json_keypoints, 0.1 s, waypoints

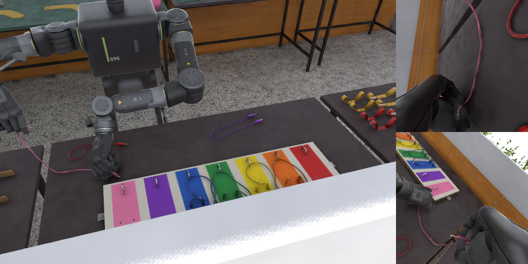R 476 -321 189, -2 7 -100, 92 40 1, 0, tips 18 35 106, 19 55 108, 6 45 63, -10 43 56, -22 42 51. L 541 -109 3, 38 39 -84, -71 71 1, 1, tips 17 -34 106, 19 -56 108, 6 -44 67, -10 -41 60, -21 -40 54. Base. Camera 1255 -7 748, -74 19 -65, 26 97 -1
{"right": {"points": [478.6, -329.1, 308.7, 466.7, -324.5, 189.0, 485.2, -316.5, 189.1], "thumb": [17.6, 34.9, 106.2], "index": [18.6, 55.3, 108.0], "middle": [6.5, 44.6, 62.9], "ring": [-10.0, 43.0, 55.6], "little": [-21.8, 41.5, 51.0]}, "left": {"points": [495.0, -155.2, 103.4, 533.6, -101.2, 2.9, 548.3, -115.9, 2.8], "thumb": [17.4, -34.2, 106.4], "index": [18.5, -55.9, 108.3], "middle": [6.1, -44.2, 66.6], "ring": [-9.6, -40.7, 59.8], "little": [-21.3, -39.9, 54.1]}, "base": [0.0, 0.0, 0.000]}

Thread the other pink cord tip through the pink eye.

{"right": {"points": [469.4, -336.8, 300.2, 461.9, -340.8, 180.0, 480.6, -331.8, 180.4], "thumb": [18.4, 39.9, 103.1], "index": [19.5, 50.3, 104.7], "middle": [6.5, 44.7, 62.8], "ring": [-10.1, 43.3, 55.4], "little": [-21.1, 40.6, 52.0]}, "left": {"points": [494.1, -156.1, 106.8, 533.5, -102.5, 6.4, 547.7, -116.6, 6.4], "thumb": [17.6, -37.4, 105.0], "index": [19.0, -52.1, 106.9], "middle": [6.0, -44.3, 66.5], "ring": [-9.7, -40.9, 59.7], "little": [-20.9, -39.9, 54.4]}, "base": [0.5, -0.2, 0.000]}
